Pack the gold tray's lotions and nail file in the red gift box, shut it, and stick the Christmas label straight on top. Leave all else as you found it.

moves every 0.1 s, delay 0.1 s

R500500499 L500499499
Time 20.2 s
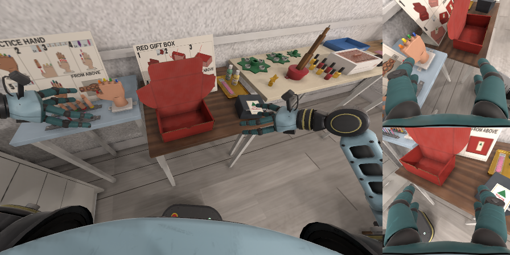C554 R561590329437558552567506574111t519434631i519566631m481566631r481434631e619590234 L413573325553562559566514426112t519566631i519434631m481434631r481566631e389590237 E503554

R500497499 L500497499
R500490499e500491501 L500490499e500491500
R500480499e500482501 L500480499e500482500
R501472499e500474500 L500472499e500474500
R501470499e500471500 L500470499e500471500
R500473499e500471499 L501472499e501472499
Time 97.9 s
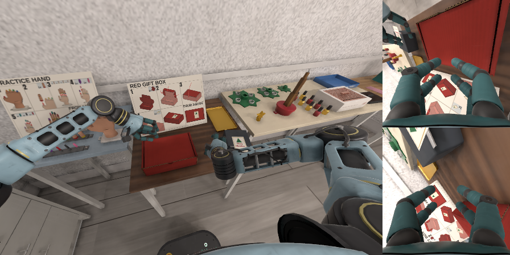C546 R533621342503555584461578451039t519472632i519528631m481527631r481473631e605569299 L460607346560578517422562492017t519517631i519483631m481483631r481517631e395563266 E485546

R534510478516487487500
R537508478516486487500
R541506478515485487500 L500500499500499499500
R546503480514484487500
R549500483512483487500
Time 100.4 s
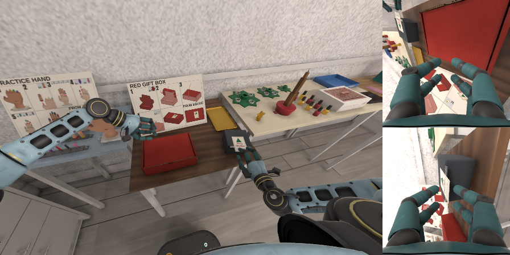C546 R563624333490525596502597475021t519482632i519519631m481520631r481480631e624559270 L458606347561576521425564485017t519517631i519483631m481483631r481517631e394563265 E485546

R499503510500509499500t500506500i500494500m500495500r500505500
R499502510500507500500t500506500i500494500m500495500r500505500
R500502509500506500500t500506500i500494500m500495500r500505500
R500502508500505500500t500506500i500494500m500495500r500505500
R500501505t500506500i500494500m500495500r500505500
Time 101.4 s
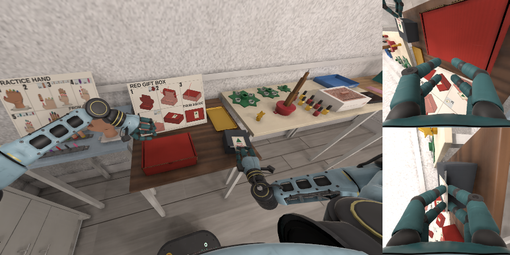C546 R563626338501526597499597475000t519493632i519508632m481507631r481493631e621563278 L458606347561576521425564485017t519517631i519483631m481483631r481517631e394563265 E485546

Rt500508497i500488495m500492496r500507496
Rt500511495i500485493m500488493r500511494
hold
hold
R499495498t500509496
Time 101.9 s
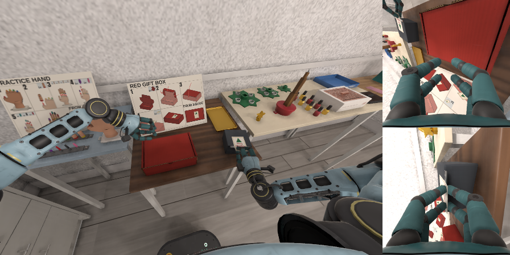C546 R564626338501525597500597475000t519494631i519506631m481506630r481494630e621563278 L458606347561576521425564485017t519517631i519483631m481483631r481517631e394563265 E485546

R499488496
R500479494500497500500
R500471492500494500500
R501469495500488500500
R501471499501482500500
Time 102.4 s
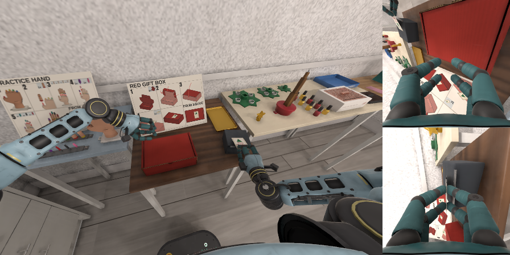C546 R563619336498526597500597474000t519495631i519506631m481506630r481494630e624560273 L458606347561576521425564485017t519517631i519483631m481483631r481517631e394563265 E485546

R499476506501478500500
R493482512501478500500
R478490519499483500500
R460498523498489500500
R444502521497495499500
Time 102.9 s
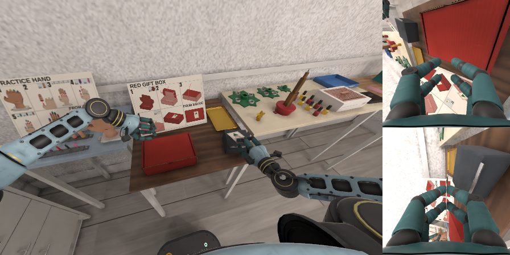C546 R557612342472526592507596475000t519495631i519506631m481506630r481494630e627552261 L458606347561576521425564485017t519517631i519483631m481483631r481517631e394563265 E485546

R434502515496498499500
R429500507495500498500
R427497499494501498500
R427494492493502497500
R427492487493502497500
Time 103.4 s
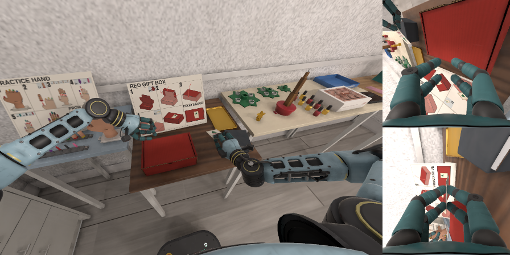C546 R530612345473533590509594468000t519495631i519506631m481506630r481494630e615564288 L458606347561576521425564485017t519517631i519483631m481483631r481517631e394563265 E485546

R427491484493502497500
R428491483493502497500
R428492482493502498500
R428494482493502498500
R429498482493501499500e421515527
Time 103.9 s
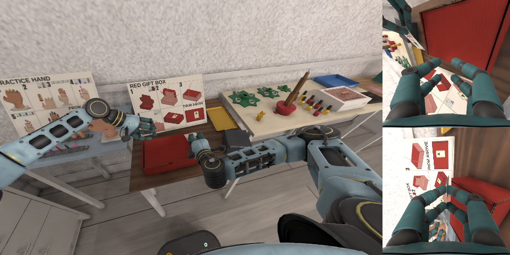C546 R501609340477543587511590459000t519495631i519506631m481506630r481494630e587575309 L458606347561576521425564485017t519517631i519483631m481483631r481517631e394563265 E485546

R431501483494500499500e423513517
R442502485495500499500
R455502488496500499500
R472501492497500500500
R486501495
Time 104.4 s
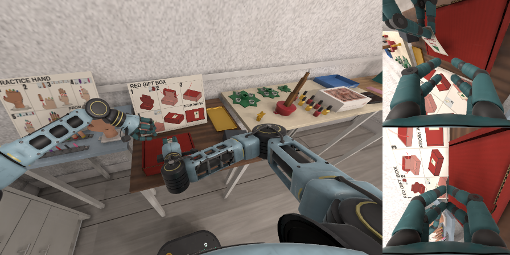C546 R479610334479549585512587452000t519495631i519506631m481506630r481494630e562579313 L458606347561576521425565485017t519517631i519483631m481483631r481517631e395563265 E485546

R495500498
R499500499
hold
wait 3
R502500500
hold
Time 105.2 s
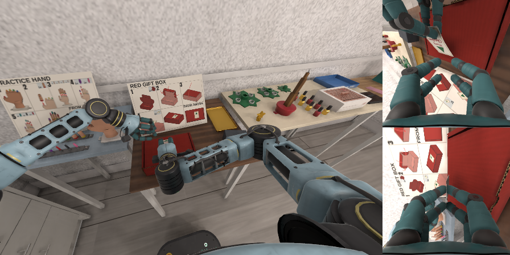C546 R477611334478550584512587452000t519495631i519506631m481506630r481494630e561579313 L458606347561576521425565485017t519517631i519483631m481483631r481517631e394563265 E485546

hold
hold
hold
R500504501500500499500 L506503501
R500509504 L512507503
R500513503498500498500 L519511506
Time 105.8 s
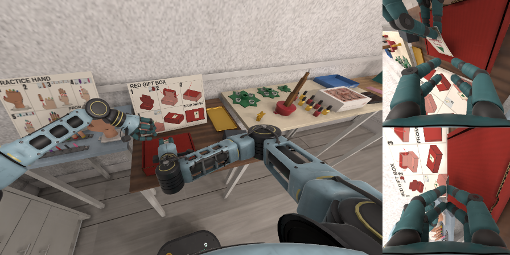C546 R477611335479550584513587452000t519495631i519506631m481506630r481494630e561580313 L459607347561576521425565485017t519517631i519483631m481483631r481517631e395564266 E485546

R501514501496500498500 L523514508
R502514498491500497500 L525515509
R502513497486500496500 L524515508
R502512496481500495500 L520512506
R501511497479500494500 L515509504
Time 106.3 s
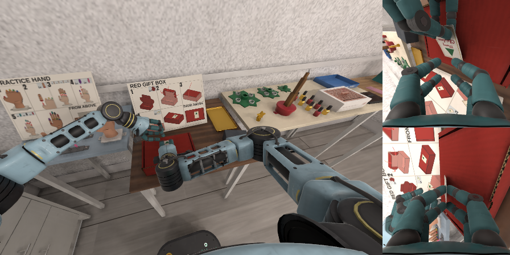C546 R477617335481557580515582445000t519495631i519506631m481506630r481494630e561581313 L467612350561576521425565485017t519517631i519483631m481483631r481517631e400566270 E485546

R500509498480500495500 L509505502
R500507499482500496500
R500504499488500497500
hold
hold
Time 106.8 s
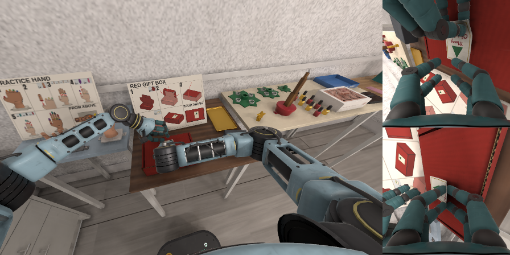C546 R478621334485577562520564426000t519495631i519506631m481506630r481494630e561581313 L471615351561576521425565485017t519517631i519483631m481483631r481517631e403567271 E485546

R501500499499500500500
hold
hold
Ri500487494m500490495r500511494 L507505501
L513511502
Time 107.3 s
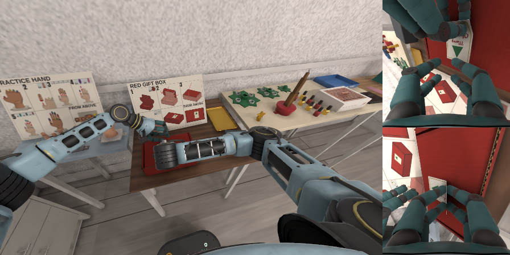C546 R478622334486578561521562424000t519495631i519506631m481506630r481494630e561580313 L471615351561576521425565485017t519517631i519483631m481483631r481517631e403568272 E485546

L514515502
L510516501
L505515499
L502512499
L501508499
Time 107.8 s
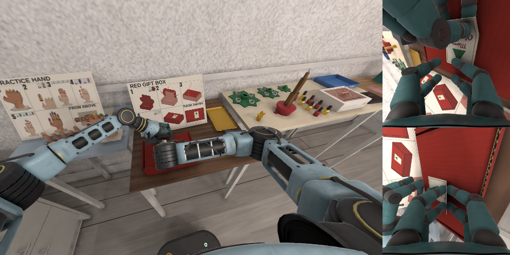C546 R478622334486578561521562424000t519495631i519506631m481506630r481494630e561580313 L475620352561576521425565485017t519516631i519483631m481483631r481517631e406570273 E485546

Lt500501500
hold
Lt500504501
Lt500505501
Lt500506502r500502501
